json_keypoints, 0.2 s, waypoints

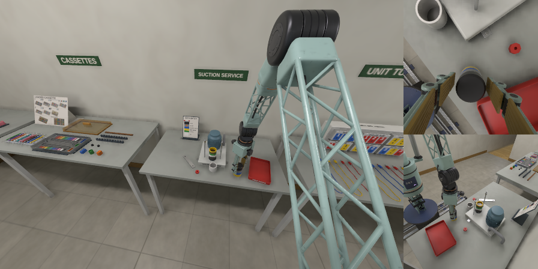R 753 68 75, 0 0 -100, 74 -67 0, 78. Camera 66 224 834, 80 13 -58, 16 -99 0
{"arm": {"points": [752.6, 68.2, 194.6, 716.8, 100.7, 74.5, 789.4, 35.6, 74.8]}}

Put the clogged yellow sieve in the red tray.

{"arm": {"points": [753.0, 68.5, 234.6, 716.8, 100.8, 114.5, 789.3, 35.6, 114.7]}}
